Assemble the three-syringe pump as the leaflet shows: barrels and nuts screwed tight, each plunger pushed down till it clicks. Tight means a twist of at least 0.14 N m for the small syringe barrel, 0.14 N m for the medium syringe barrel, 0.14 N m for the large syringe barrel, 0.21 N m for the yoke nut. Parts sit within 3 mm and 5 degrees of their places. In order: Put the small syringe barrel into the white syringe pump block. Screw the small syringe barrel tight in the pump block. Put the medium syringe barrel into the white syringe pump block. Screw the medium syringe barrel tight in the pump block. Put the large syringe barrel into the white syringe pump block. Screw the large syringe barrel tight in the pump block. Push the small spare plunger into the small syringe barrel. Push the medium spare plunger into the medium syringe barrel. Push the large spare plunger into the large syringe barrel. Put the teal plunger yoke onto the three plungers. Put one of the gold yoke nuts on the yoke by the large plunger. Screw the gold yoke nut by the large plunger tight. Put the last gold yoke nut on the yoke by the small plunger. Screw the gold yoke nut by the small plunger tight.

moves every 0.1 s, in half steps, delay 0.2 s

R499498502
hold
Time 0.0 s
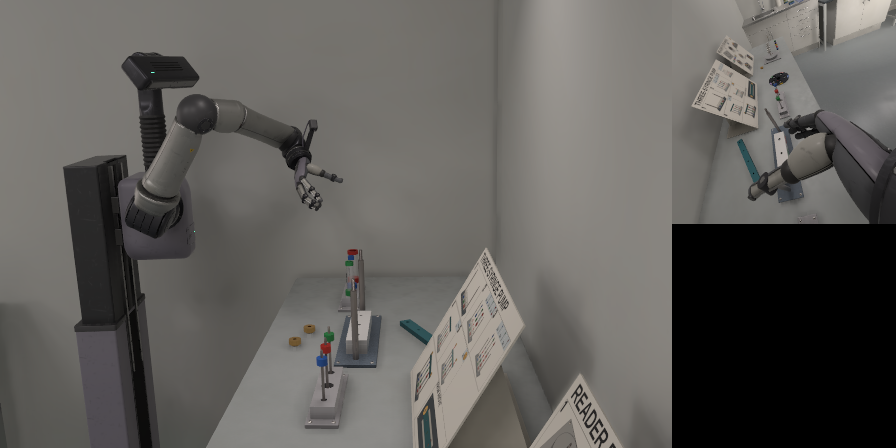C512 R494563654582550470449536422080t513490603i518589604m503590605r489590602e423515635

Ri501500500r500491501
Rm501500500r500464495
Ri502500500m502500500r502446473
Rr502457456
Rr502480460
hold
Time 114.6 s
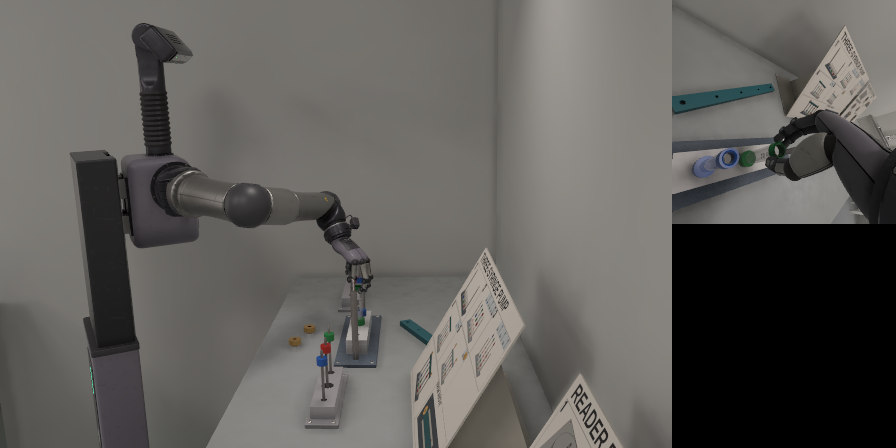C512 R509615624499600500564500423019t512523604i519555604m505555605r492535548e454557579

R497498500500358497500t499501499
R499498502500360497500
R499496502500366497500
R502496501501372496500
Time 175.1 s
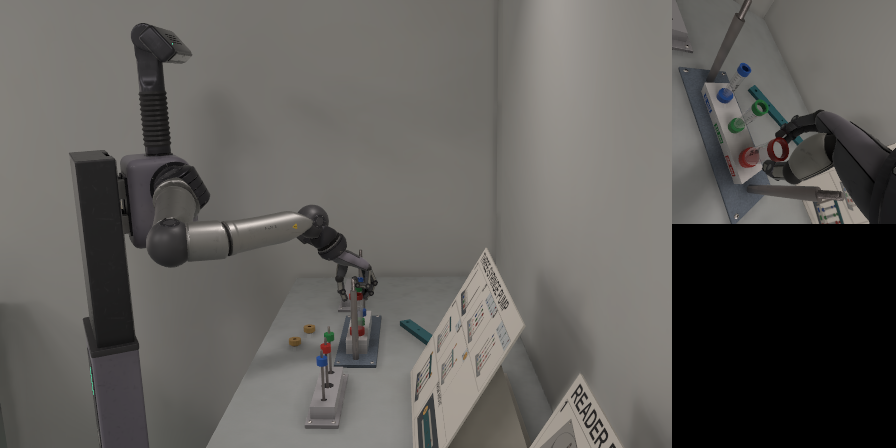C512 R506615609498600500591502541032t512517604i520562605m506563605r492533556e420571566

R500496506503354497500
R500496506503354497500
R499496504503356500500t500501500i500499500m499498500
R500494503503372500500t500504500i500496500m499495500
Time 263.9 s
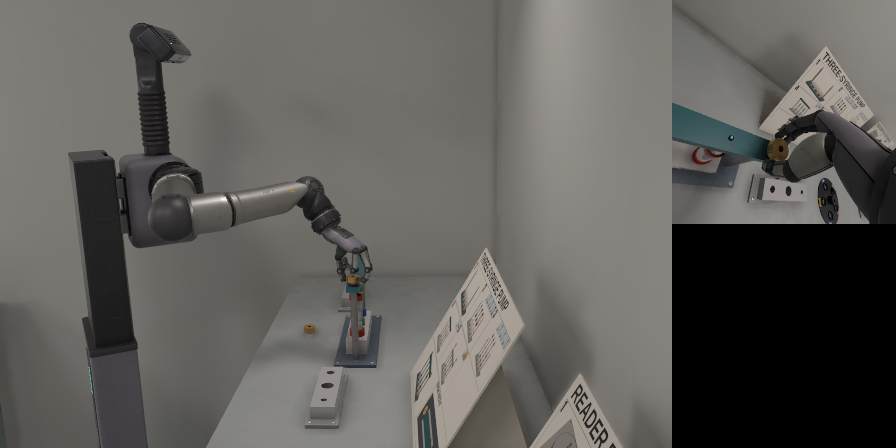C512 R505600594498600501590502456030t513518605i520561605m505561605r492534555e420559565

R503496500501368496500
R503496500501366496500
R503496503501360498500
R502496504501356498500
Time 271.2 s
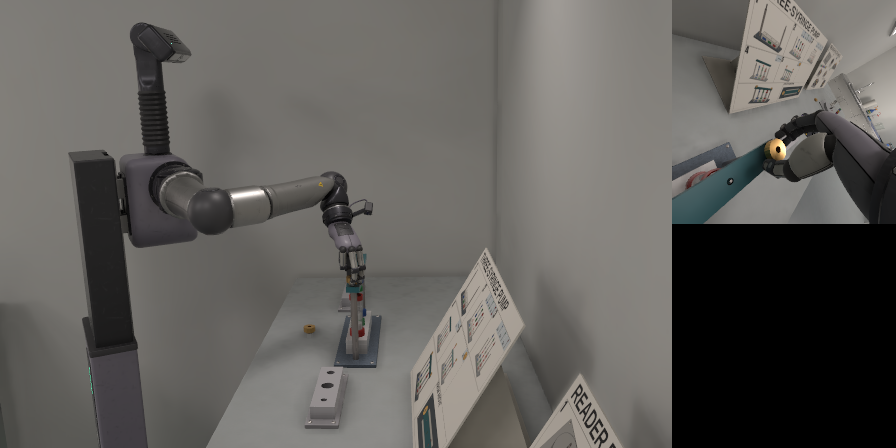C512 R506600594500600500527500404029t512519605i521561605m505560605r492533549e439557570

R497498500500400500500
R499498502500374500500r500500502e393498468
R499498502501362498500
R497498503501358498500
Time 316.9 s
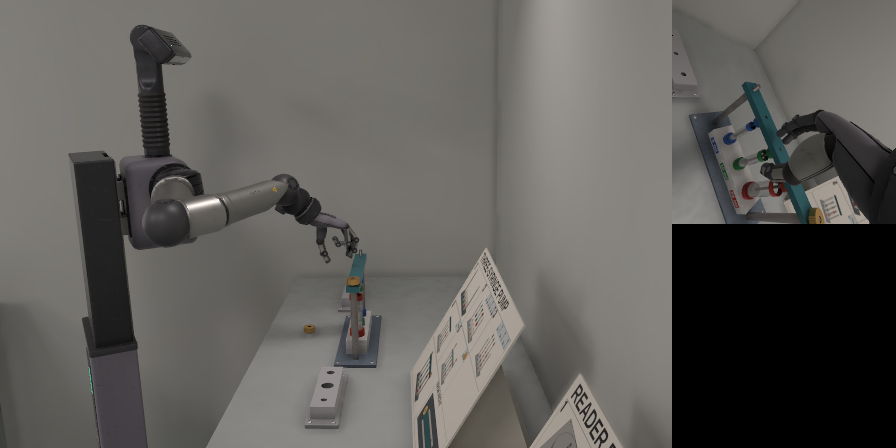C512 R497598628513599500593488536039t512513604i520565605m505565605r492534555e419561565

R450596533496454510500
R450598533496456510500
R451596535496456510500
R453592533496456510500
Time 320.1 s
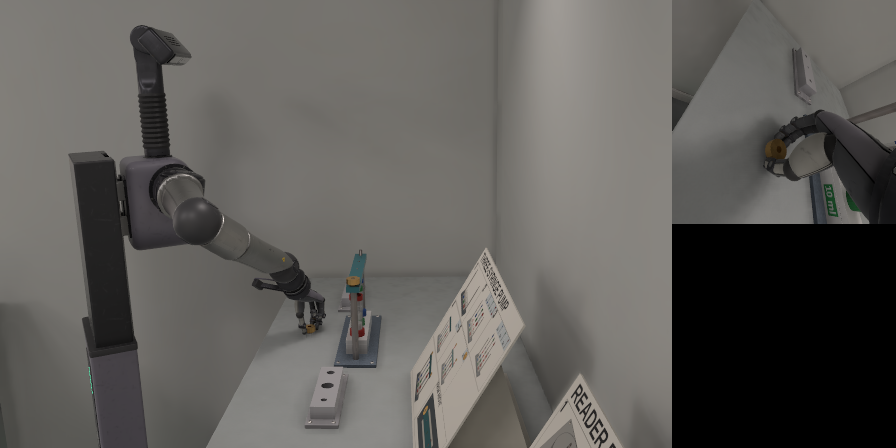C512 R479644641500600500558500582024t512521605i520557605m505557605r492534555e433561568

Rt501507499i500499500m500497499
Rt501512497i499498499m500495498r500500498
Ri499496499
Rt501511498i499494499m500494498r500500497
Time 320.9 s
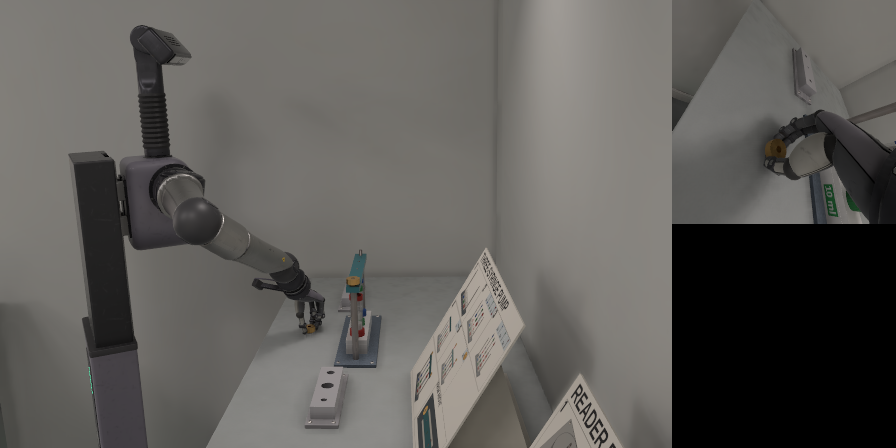C512 R479644641500600500558500582021t513522605i520556605m505555605r492534552e433561568

Rr500500498
hold
R500488503r500500498
R503466503500498500500
R507448504500490500500
R515438507498476499500t500511497r500501499
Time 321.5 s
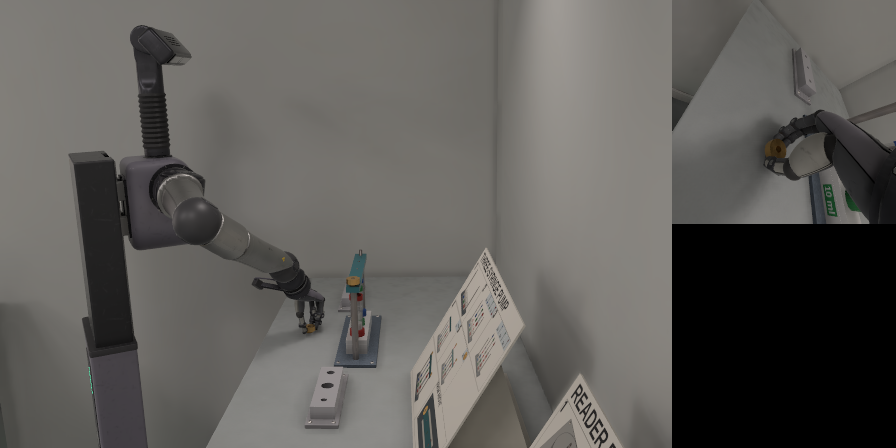C512 R479643641500600500558500582021t513522605i520556606m505556606r492534549e432561568

R522436511498464499500t500512497
R529434515500458500500
R532434518500454500500r500501499
R532432518502452501500
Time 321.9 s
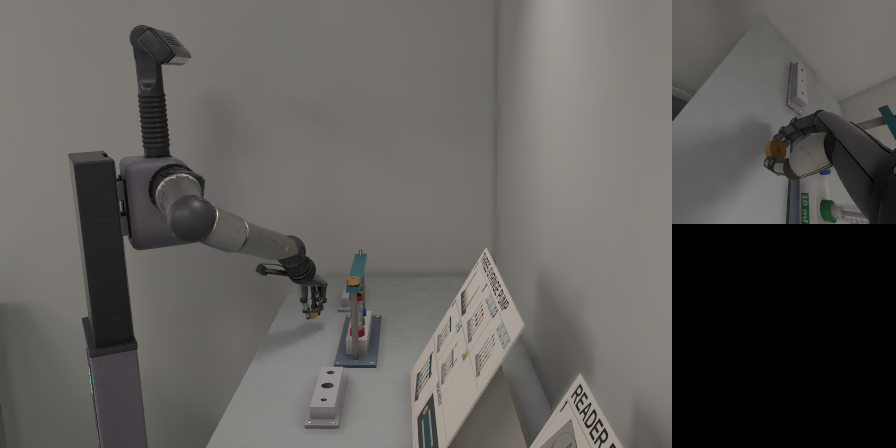C512 R482634641500600499547500589021t513522605i520556606m505556606r492535548e430560567

R531432516502452501500
R531432516502452501500
R531434516500452500500
R532434518500452500500
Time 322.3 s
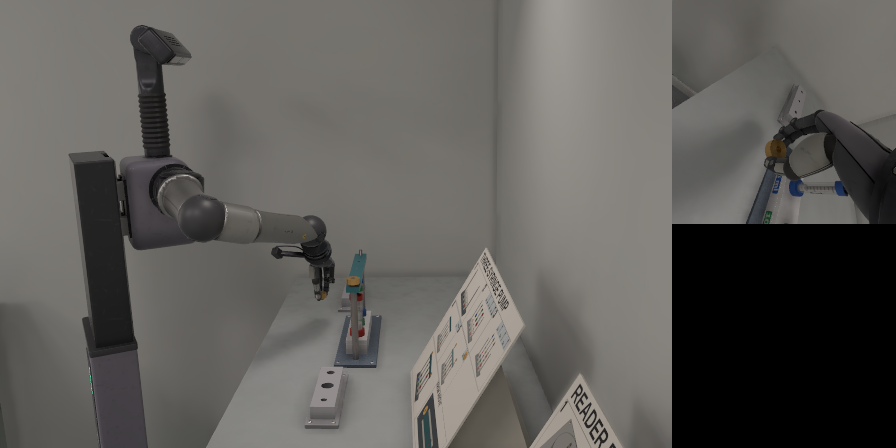C512 R487623644500600500522500598021t512522604i520556606m505556606r492535547e435560568

R532436518500452500500
R535436517500452500500
R535442517500452500500
R532450518501452498500
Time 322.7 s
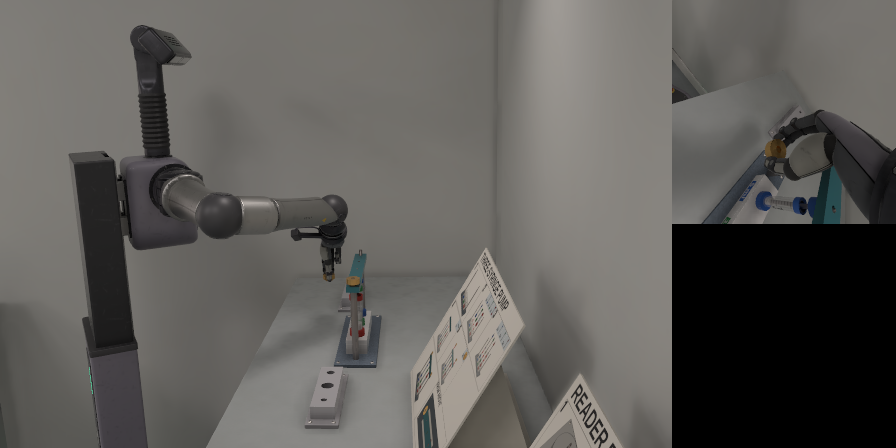C512 R493612646500600500494500600021t512522604i520556606m505556606r492535547e443560572

R529460515501454498500
R528466514500454500500
R528468514500454500500
R529468515500452500500
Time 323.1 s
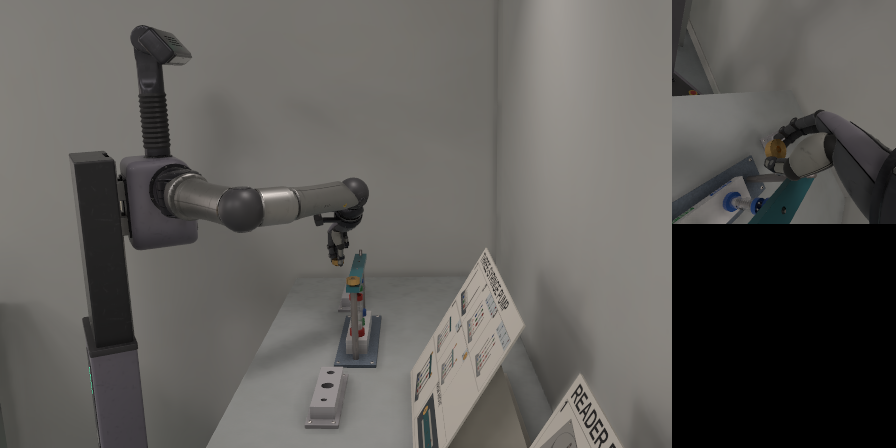C512 R498604648500600500467500594021t512522604i520556606m505556606r492535547e452558578

R529470515500452500500e553498551
R529470515500454500500
R529472515500454500500
R529472515500454500500
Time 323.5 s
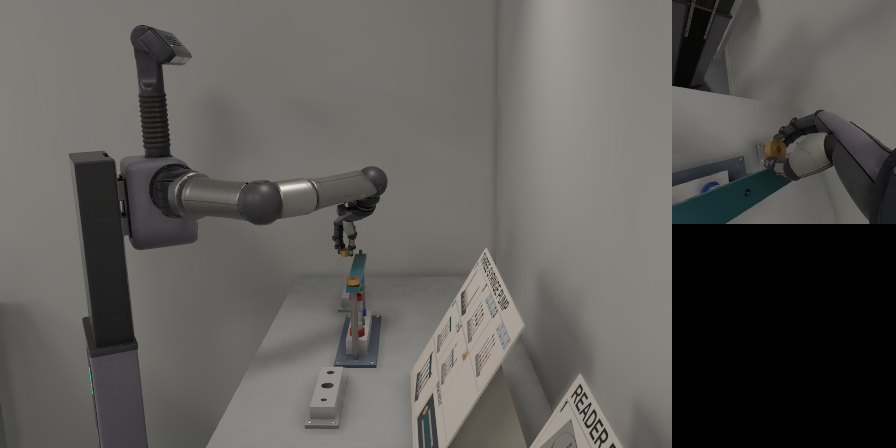C512 R503599651500600500443500582021t512522604i520556606m505556606r492535547e461557586

R529472515498454499500
R528474514498456499500
R522484511498464499500
R516500509500474500500
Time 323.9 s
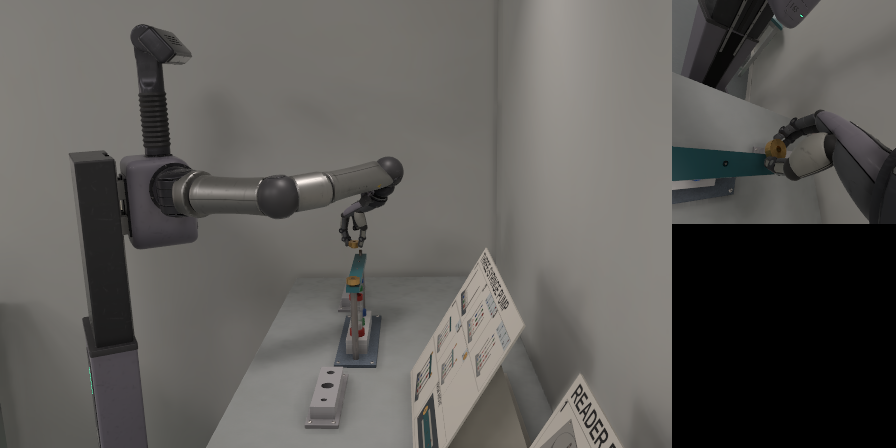C512 R509595653500600500423499564021t512522604i520556606m505556606r492535547e469556596

R509510505
hold
R499504502498498499500
hold
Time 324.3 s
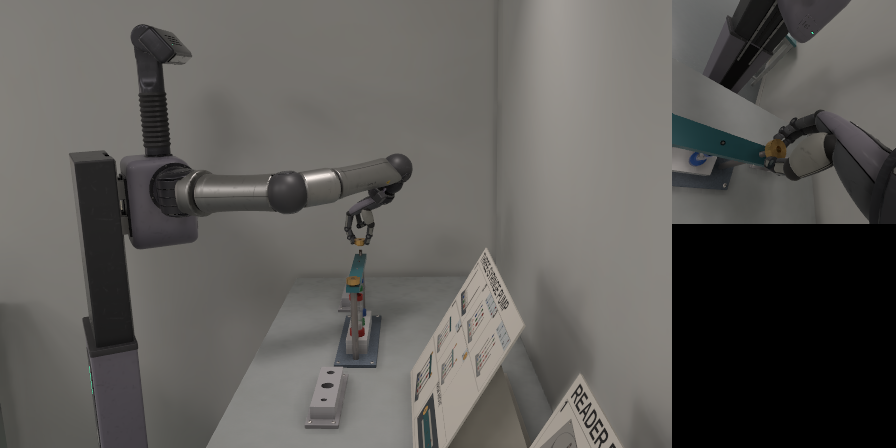C512 R512595654500600500415499552021t512522604i520556606m505556606r492535547e473555603

hold
hold
Rt502512497r500501500
hold
hold
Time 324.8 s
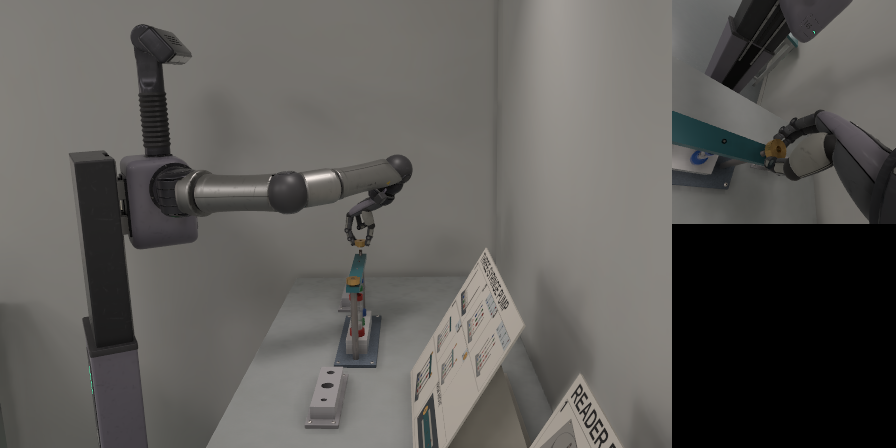C512 R512595654500600500415500552021t512522604i520556606m505556606r492535547e473555603

hold
hold
hold
R497498500
hold
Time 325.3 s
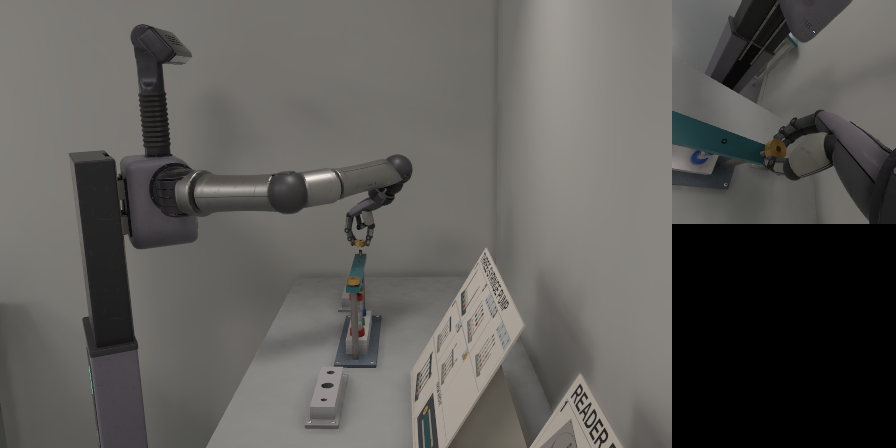C512 R512595654500600500415500552021t513522605i520556606m505556606r492536547e473555603

hold
R496500502
R496504502
R495508503
R496510502
R497512503
R499512502
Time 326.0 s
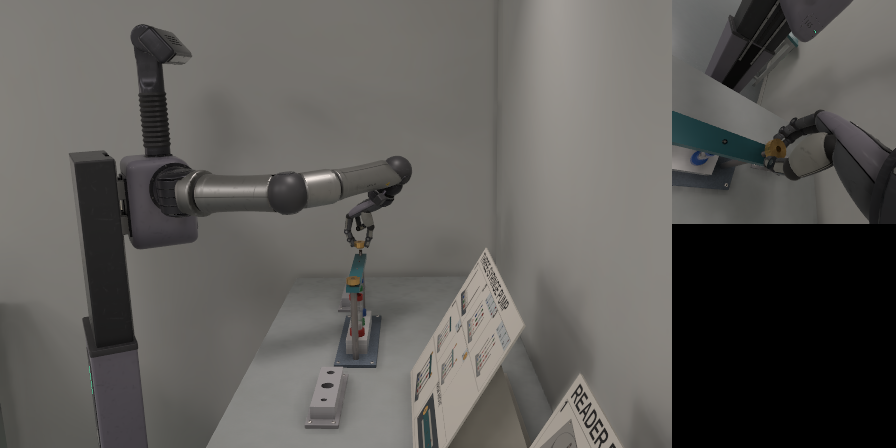C512 R511596654500600500415500552021t513522605i520556606m505556606r492536547e473555603

R499512502
R497512500
R497512500
Rt500512497i500495498
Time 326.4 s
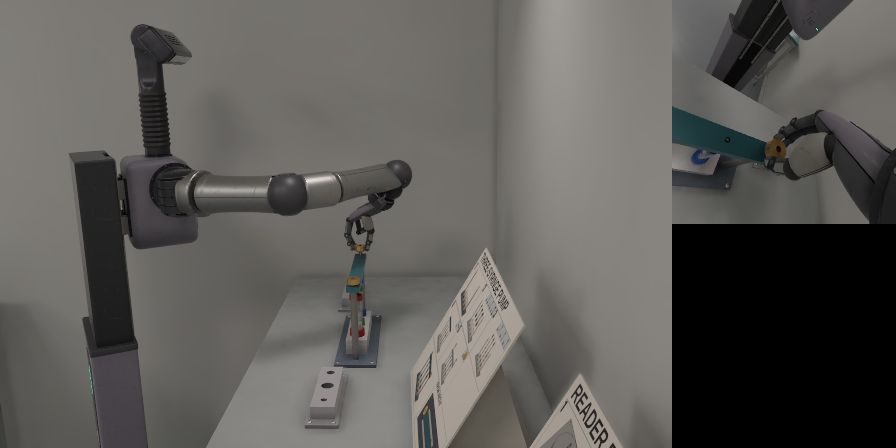C512 R511599654500600500415500552021t513522605i520556606m505555606r492536547e473556603

hold
R497498500
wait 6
R496498499500504500500t500513496m499493497
R496498499500522500500i499495499
R496498499500548500500
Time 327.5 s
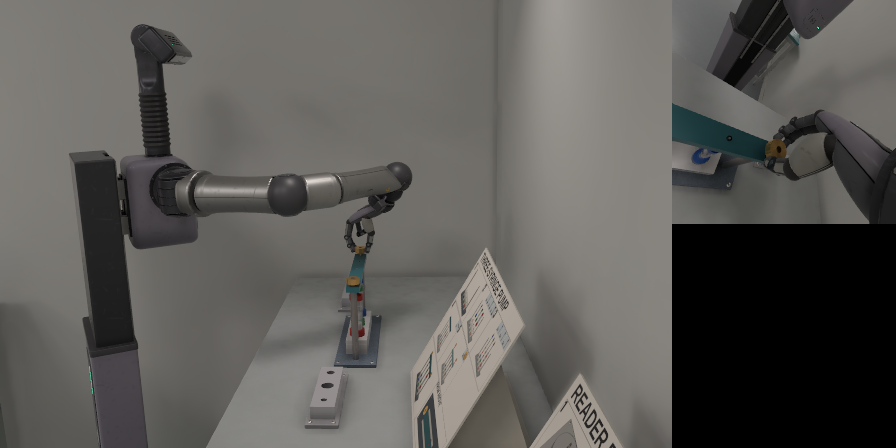C512 R512600654500600500415500552021t513522605i520556605m505555605r492536547e473556603

R497498500500584500500t502513497
R497498500500614500500
R497498500500634500500
R497498500501642498500
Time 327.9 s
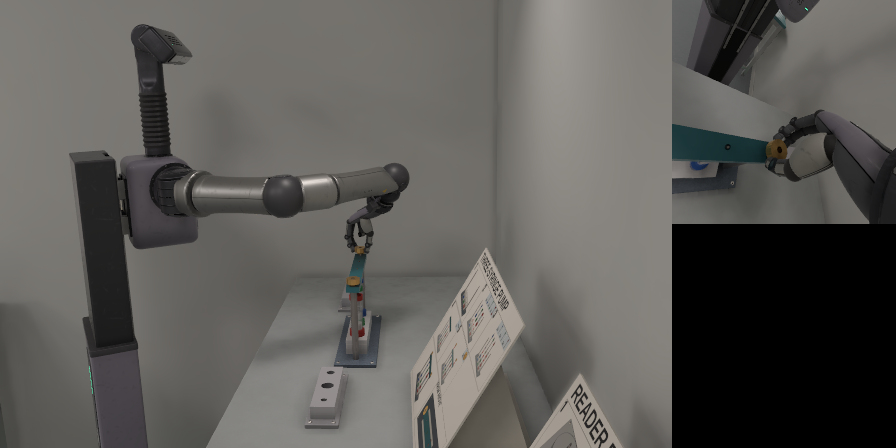C512 R511600654500600499429500570020t511522604i520555605m504555605r492536547e470556598

R497498500501644498500
R497500500503644500500
R496500502503640500500
R496500502504636498500
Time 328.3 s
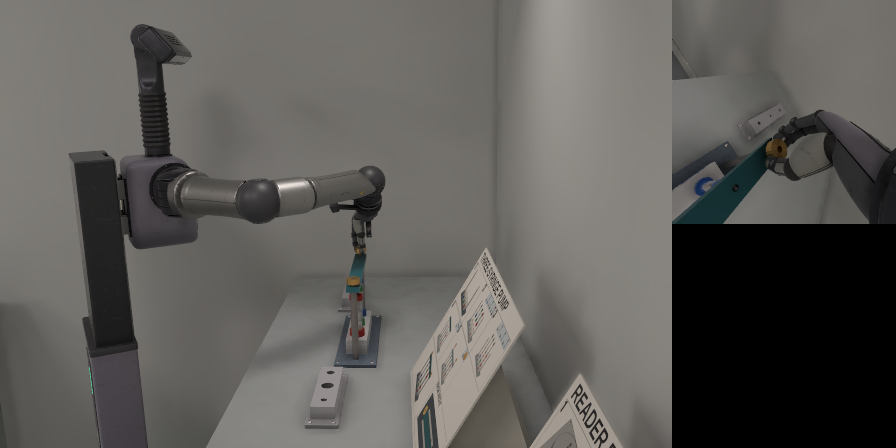C512 R511600654500600498498502600020t512523604i520556605m504556605r492536547e459556583

R496500502503634497500
R497498503501636498500e509502505
R499498502501640498500
R499498502500642497500
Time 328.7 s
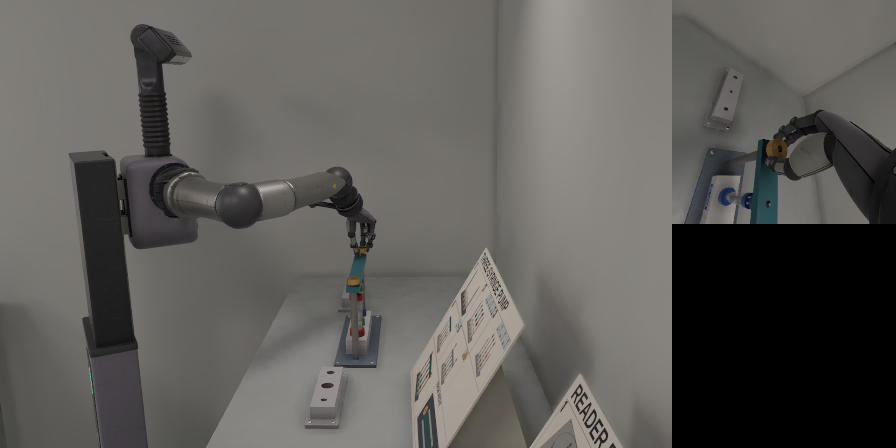C512 R511600654499600499569501572020t512523604i521556605m504556605r492536547e451556577

R499498502498644496500e573490568
R499500502498644496500t502510498
R499500502498630496500t501504499i499497499m500497499
R497498500497606497500t499500500i500501500m500501500
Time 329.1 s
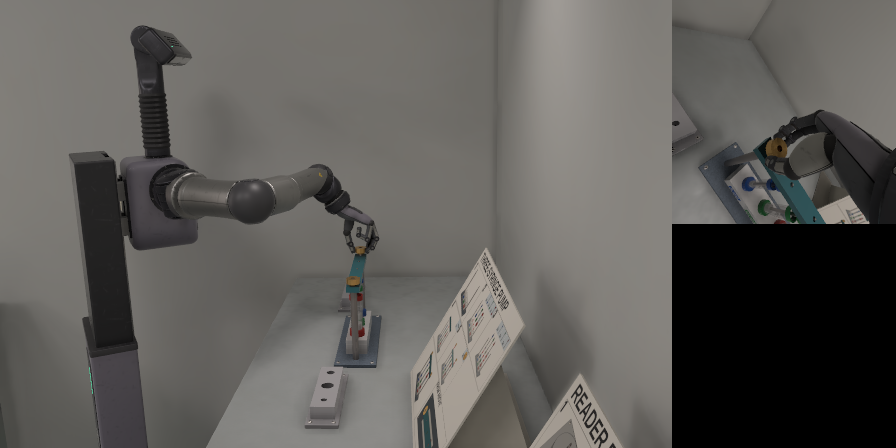C512 R511600654498600500600502501020t512524604i521557605m504556605r492536547e458555583

R497498500498572499500t499499500i500502500m500503500
Rt500498500i500503500m500504500
R497498500498516499500t500497500i500503500m500504500
Rm500502500
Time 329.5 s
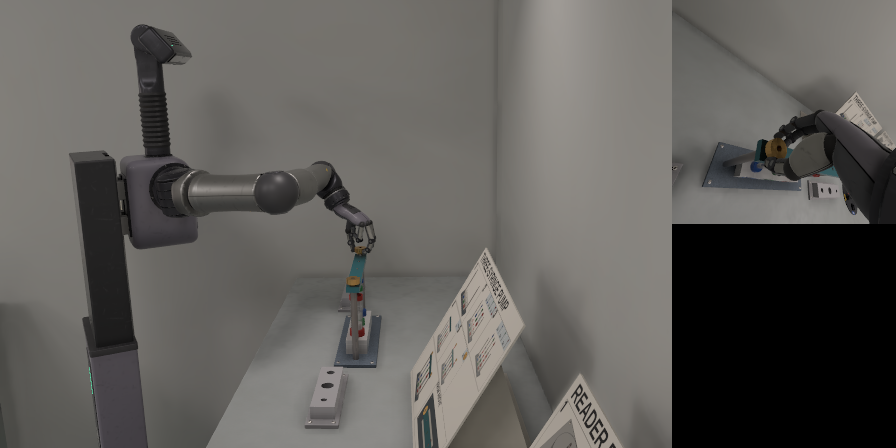C512 R511600654500600500581500441023t512522605i521558605m504557605r492536547e469553595

Ri500501500
Rt501499500r500499504
R499498502500492500500t501499500m501500500r500498505
R499498502500472500500i499500500r500498506e487510478
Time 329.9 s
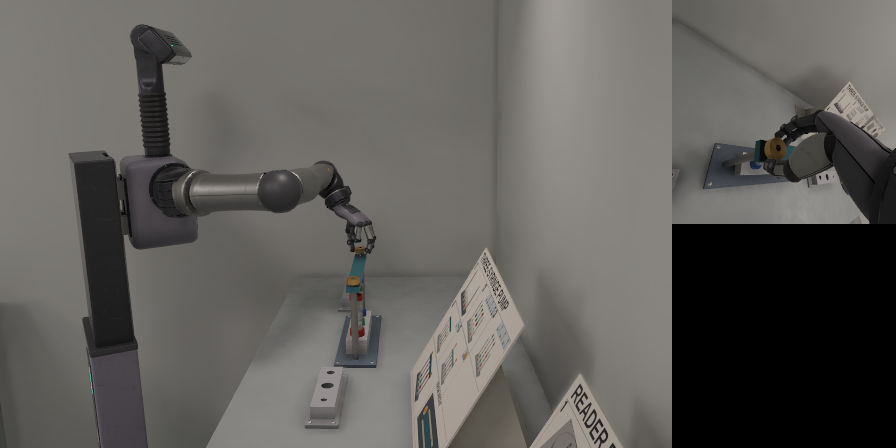C512 R511600654500600500576500435029t512519605i521561605m504561605r492536547e470553597

R499498502500444500500r500499504
R499500502500410500500r500499503
R499498502500382500500r500500502
R497498500500364500500
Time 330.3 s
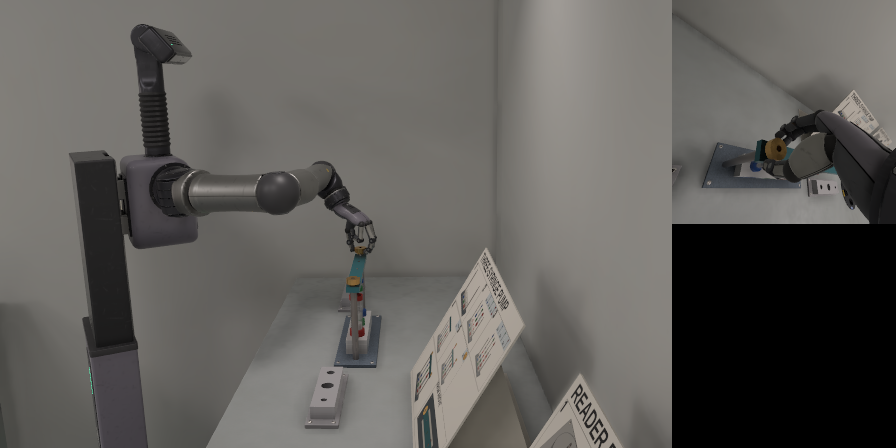C512 R511600654500600500584500446030t512518605i520561605m505561605r492534553e468554594

R497496500501358498500
R497496503501358498500
R500496503503362497500
R502496501504364498500
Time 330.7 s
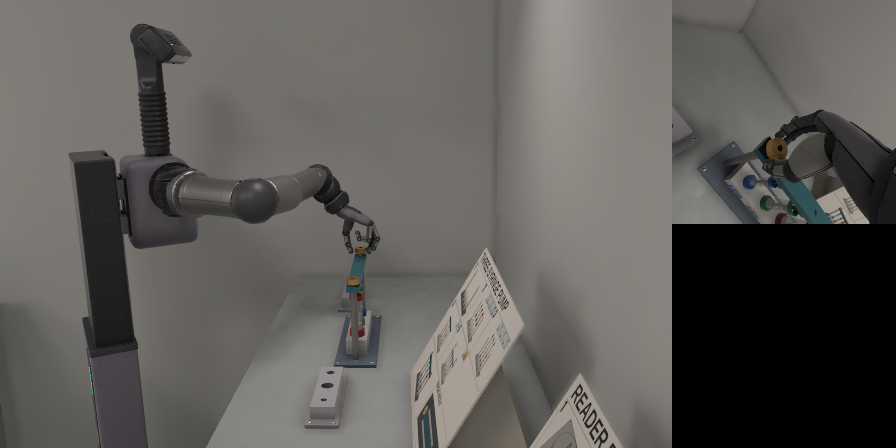C512 R511600654499600499599501514030t512518605i520561605m505561605r492534555e457555582

R502496501504366498500
R502496501503364497500e527502518
R502496504503360497500
R500496506503358500500
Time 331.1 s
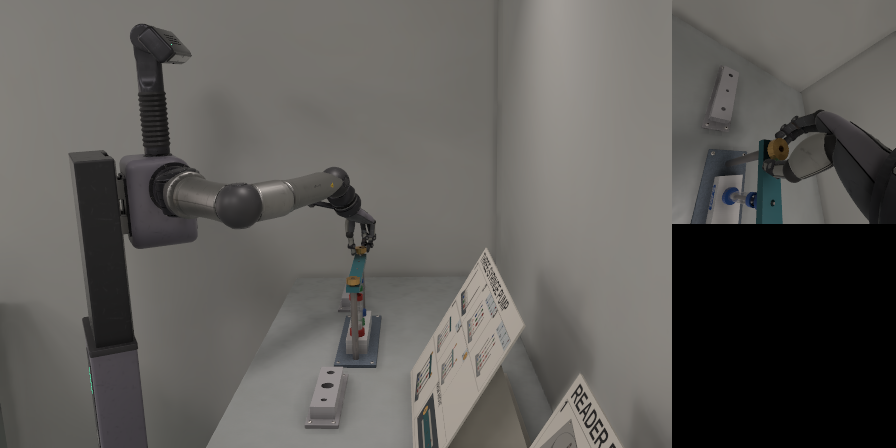C512 R511600654499600499560502580030t512518605i520561605m505561605r492534555e452556577

R500494506503356500500
R498494506503354500500e577504585
R496496505503356500500t500504500i500497500m500497500
R496498505503374500500t500505500i500495500m500495500
